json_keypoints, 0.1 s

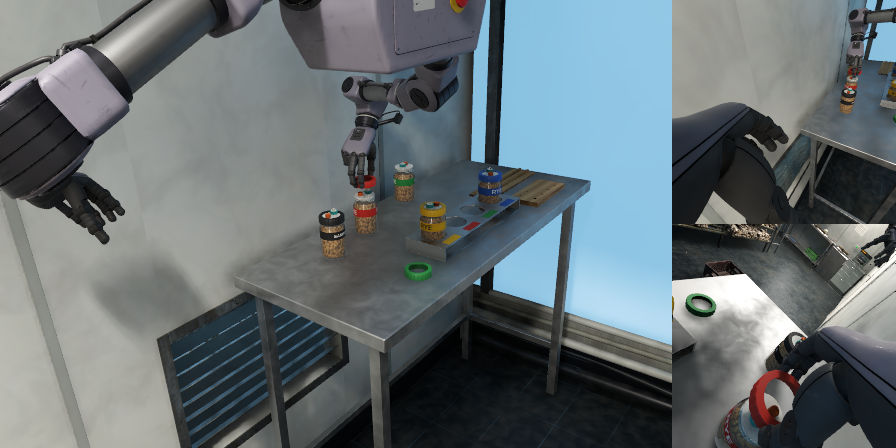R 419 -428 161, 0 0 -100, -24 97 0, 58, tips 15 11 124, 24 83 125, 5 84 125, -12 43 56, -28 40 51. L 352 331 322, -30 -39 -87, -77 63 -2, 87, tips 15 4 124, 25 -97 126, 5 -98 126, -15 -98 121, -38 -95 107. Base. Camera -559 744 687, 63 -67 -39, -75 -66 -7
{"right": {"points": [419.6, -428.0, 281.5, 428.5, -465.9, 161.5, 409.8, -390.4, 161.5], "thumb": [15.3, 10.8, 124.4], "index": [23.8, 83.1, 125.2], "middle": [5.0, 83.9, 125.2], "ring": [-11.8, 42.8, 55.7], "little": [-27.7, 40.1, 51.0]}, "left": {"points": [388.4, 377.8, 426.2, 310.6, 364.5, 321.2, 393.1, 296.7, 323.0], "thumb": [14.7, 4.2, 124.4], "index": [25.1, -97.4, 125.9], "middle": [5.0, -98.0, 125.7], "ring": [-15.4, -97.9, 121.4], "little": [-38.3, -95.5, 106.6]}, "base": [0.0, 0.0, 0.000]}

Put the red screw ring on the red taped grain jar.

{"right": {"points": [425.5, -431.5, 270.7, 432.2, -463.3, 151.0, 416.4, -402.3, 150.5], "thumb": [17.7, 40.8, 119.0], "index": [22.9, 67.1, 123.3], "middle": [5.0, 68.0, 122.1], "ring": [-11.6, 42.0, 56.3], "little": [-27.3, 39.4, 51.7]}, "left": {"points": [388.2, 378.0, 426.2, 310.2, 364.8, 321.3, 393.0, 296.8, 323.0], "thumb": [14.6, 4.1, 124.4], "index": [25.4, -97.4, 125.9], "middle": [5.0, -98.1, 125.7], "ring": [-15.6, -97.8, 121.5], "little": [-38.2, -95.7, 106.6]}}
